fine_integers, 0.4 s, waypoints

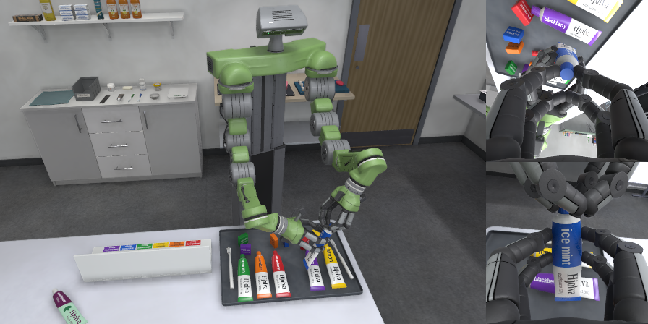R 605 -121 154, 32 83 -45, 95 -30 13, 29, tips 18 -23 146, 18 23 146, -18 25 146, -18 -26 146. L 610 -106 212, -4 -46 -88, 100 2 -6, 12, tips 18 13 146, 18 -15 146, -18 -6 143, -18 4 143. Base. Camera 1247 -691 1005, -77 34 -55, 41 91 -1
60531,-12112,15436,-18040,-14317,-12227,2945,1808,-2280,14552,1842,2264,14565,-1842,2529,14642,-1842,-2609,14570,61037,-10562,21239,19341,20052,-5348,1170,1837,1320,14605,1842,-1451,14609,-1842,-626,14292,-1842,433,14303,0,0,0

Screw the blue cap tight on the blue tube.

60521,-12106,15430,-18040,-14320,-12224,1461,1810,-1235,14184,1842,779,14072,-1842,704,14068,-1842,-865,14008,59656,-10051,21011,25106,9592,-2811,0,1836,-377,13827,1842,1067,13419,-1842,990,13477,-1842,-1202,13412,5,0,1
